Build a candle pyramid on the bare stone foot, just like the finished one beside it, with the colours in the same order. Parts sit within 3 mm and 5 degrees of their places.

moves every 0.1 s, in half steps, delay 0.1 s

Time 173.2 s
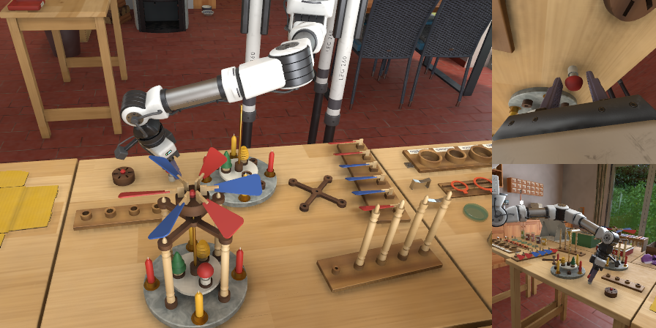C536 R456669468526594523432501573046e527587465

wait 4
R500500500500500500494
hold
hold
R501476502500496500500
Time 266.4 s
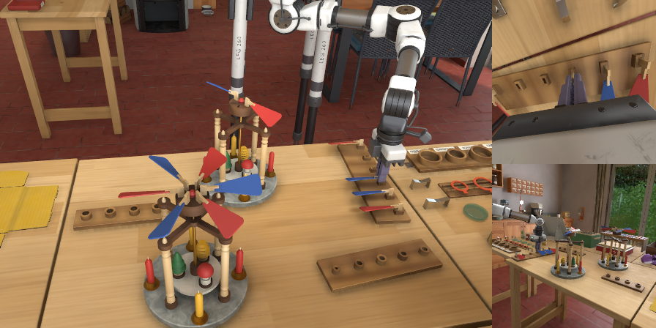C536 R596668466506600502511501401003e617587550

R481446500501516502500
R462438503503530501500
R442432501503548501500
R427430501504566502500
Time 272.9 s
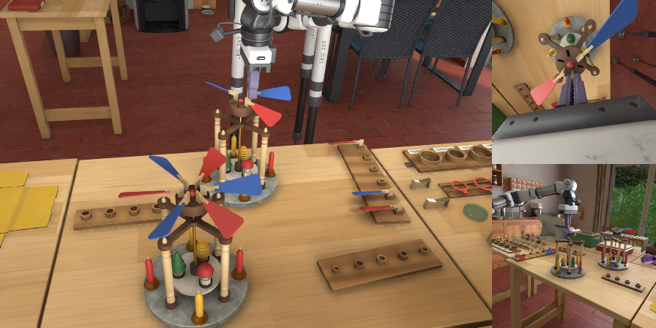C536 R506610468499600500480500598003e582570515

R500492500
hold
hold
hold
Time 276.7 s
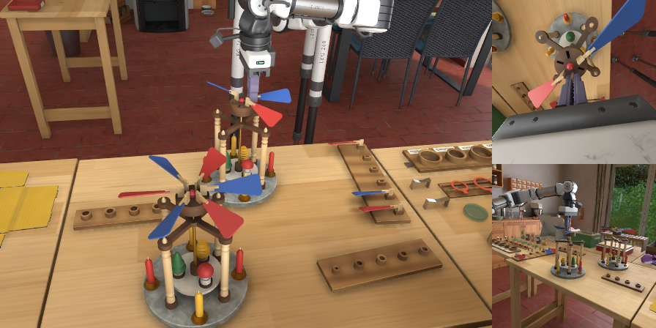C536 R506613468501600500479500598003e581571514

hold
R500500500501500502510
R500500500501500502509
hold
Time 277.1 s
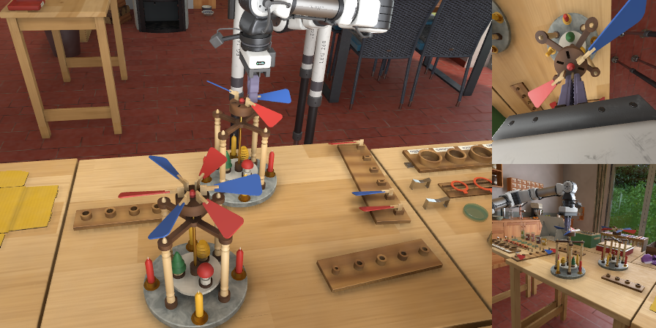C536 R506613468501600501479499598003e582571514

hold
hold
hold
R500488500
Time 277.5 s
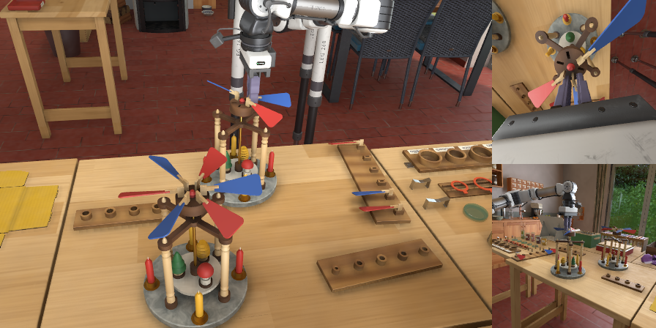C536 R506613468501600501479499598012e582571514

R498466501
R507460512
R521470529
R538484549501500497508
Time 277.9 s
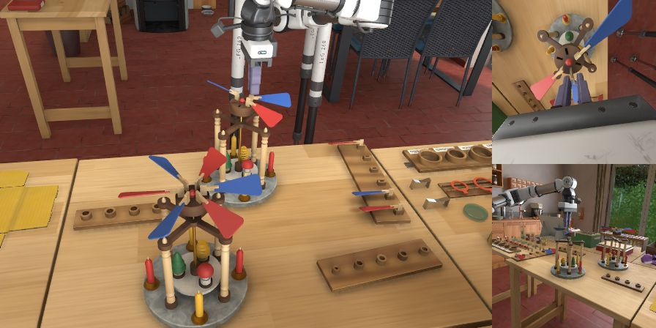C536 R508606471501600501479499598012e583568517

R554496570501502497500
R567508576e575492566
R577524570502502499500e578488579
R584538558502504499500e575506578
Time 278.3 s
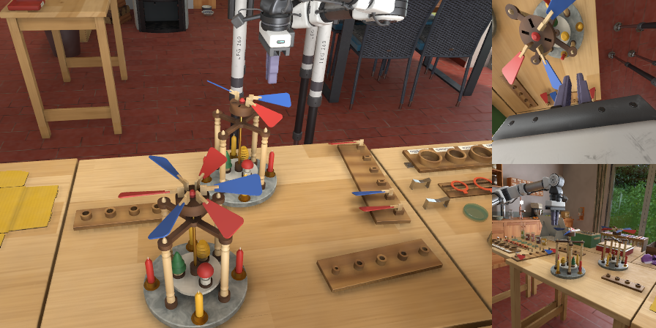C536 R522608486502600500480500598020e598566530

R588548549501504497500
R589552541
R588556534502504499500e556524581
R587558530502504499500e547508586
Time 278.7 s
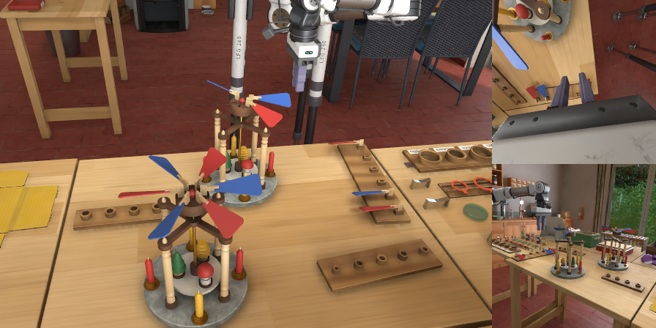C536 R541619495503600501483500599020e613572547

R588560527501504497500e542520582
R587562526e537534578
R589562524501502497500e532538577
R589560524501504497500e527540577
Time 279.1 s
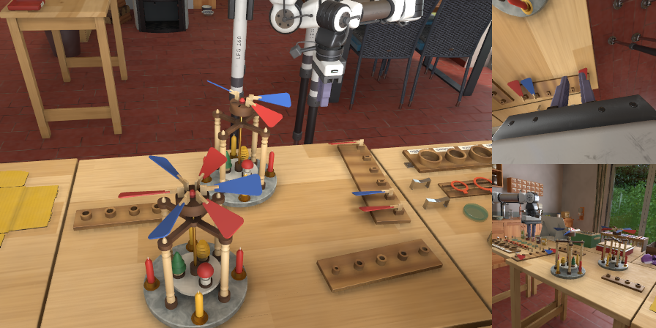C536 R560632501504600501485500599020e621578565

R587562526501504497500
R585564527
R584564525501502497500
R580564523
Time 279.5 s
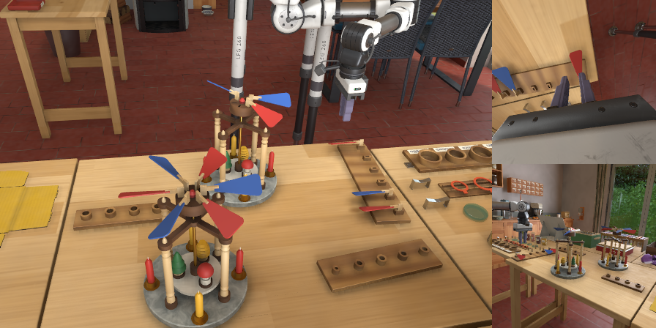C536 R579646506505600501488500599020e625587582

R569564520501502497500
R552556515
R530544507
R514528503
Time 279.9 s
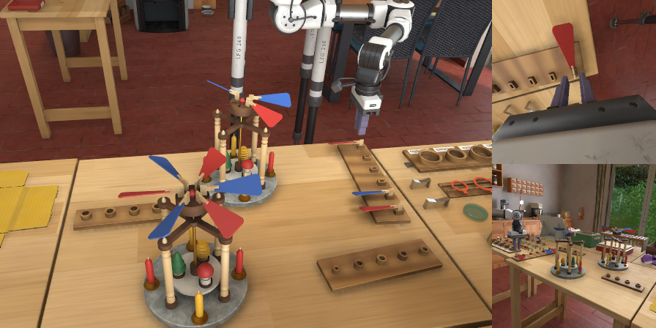C536 R590658510506600501489499599020e626593591

hold
hold
R498500501
hold
R500506500
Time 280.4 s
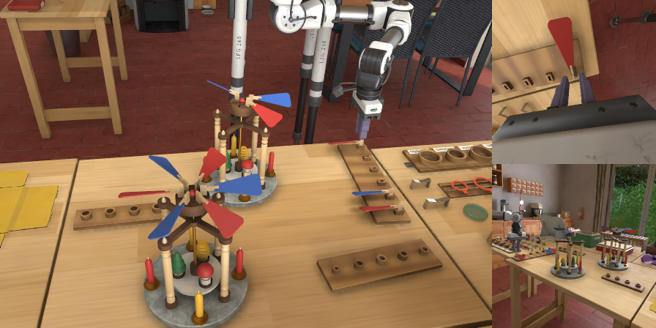C536 R591660510506600501489500599020e626593591

R501518497
R501526497500502500500
R502526499
R501522502
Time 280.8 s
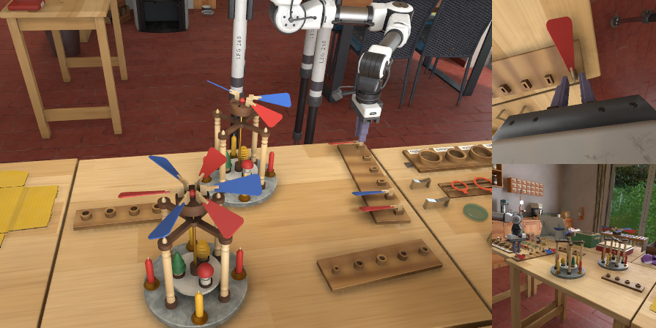C536 R591664510506600501490499599020e626596591

R502516499
R502510499500500500480
R500506500
hold
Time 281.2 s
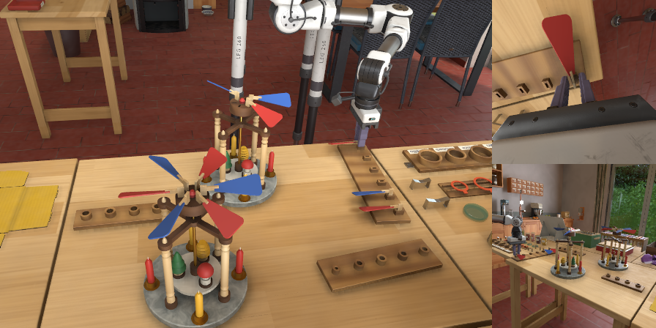C536 R591667510506600501490500599020e626597591

hold
hold
hold
hold
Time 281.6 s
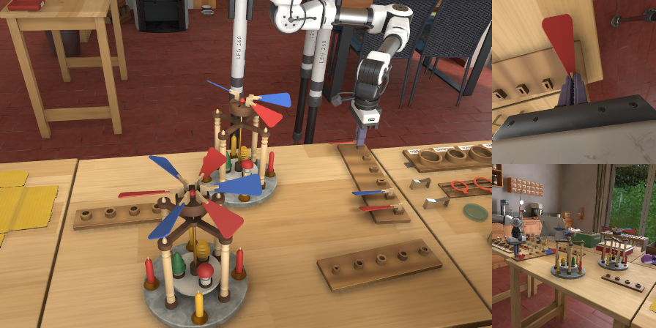C536 R591667510506600501490500599003e626597591

hold
R500482500
R497462499e500488500
R481448496
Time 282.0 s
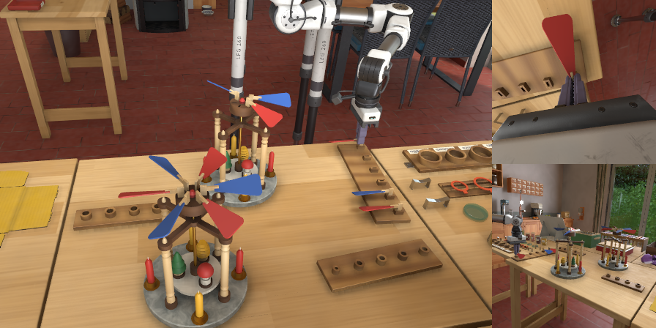C536 R591663510506600501490500599003e626595591

R463442490
R444436483501498502500
R430432478499498503500
R422432478499498503500
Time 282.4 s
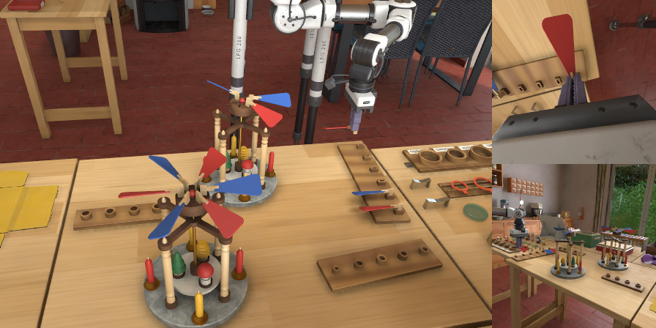C536 R580649506506600501489500599003e625589582

R420434477499498503500
R417436477499498503500
R417438477500498504500
R420438477500498504500
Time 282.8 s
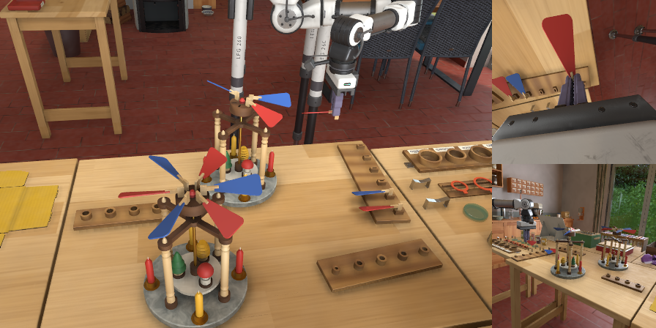C536 R562635501504600501487500599003e622581567

R420438477499496503500
R417438477499496503500
R417438477499498503500
R419440476499498506500
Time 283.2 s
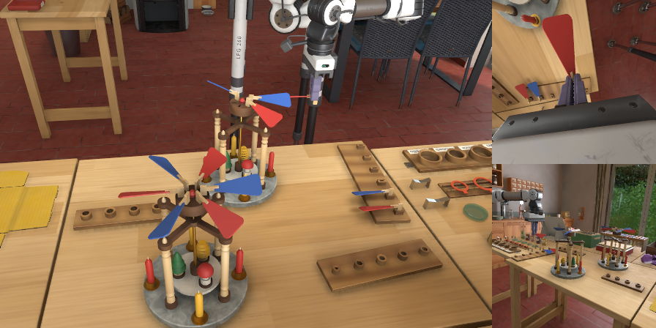C536 R544621496502600501485500599003e614572551

R419440476
R417440474499498503500
R416442472499496503500
R416446468
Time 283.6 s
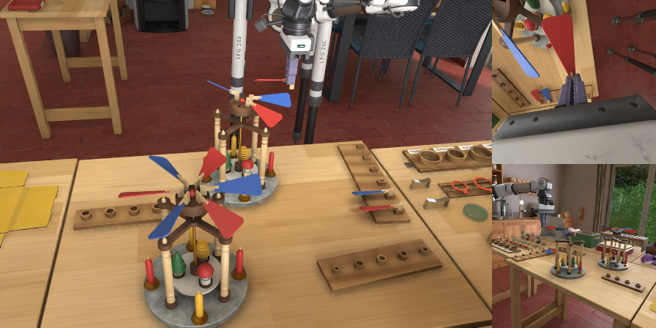C536 R526608491500600501482499598003e603563537

R416450461499498506500
R417460451
R421470441499498503500
R425484434499498503500
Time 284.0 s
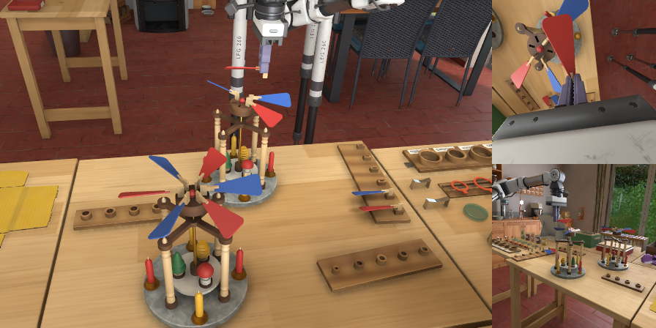C536 R508599480498600501481499598003e587557524

R431500428498498504500
R445524435
R461540449498498501500
R479542471
